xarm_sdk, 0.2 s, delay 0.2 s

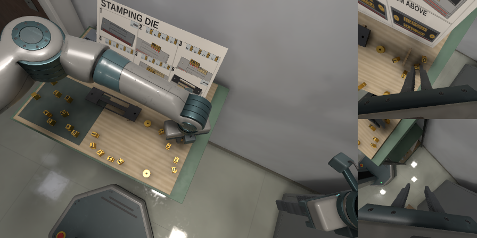R 510 -476 206, 0 1 -100, 61 -79 0, 50. L 567 -146 41, 0 0 -100, 62 -79 0, 15. Base. Camera 381 -155 717, 35 7 -94, 46 -88 10
right.set_servo_cartesian([510.3, -475.5, 205.7, -179.8, -0.4, 37.9])
right.set_gripper_position(332)
left.set_servo_cartesian([567.5, -146.3, 40.6, 179.8, 0.0, 38.2])
left.set_gripper_position(100)
base.move(0.0, 0.0, 0.0)

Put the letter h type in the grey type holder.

right.set_servo_cartesian([511.0, -475.4, 205.2, -179.8, -0.4, 37.9])
left.set_servo_cartesian([567.9, -145.9, 67.7, 180.0, 0.0, 38.0])
left.set_gripper_position(0)
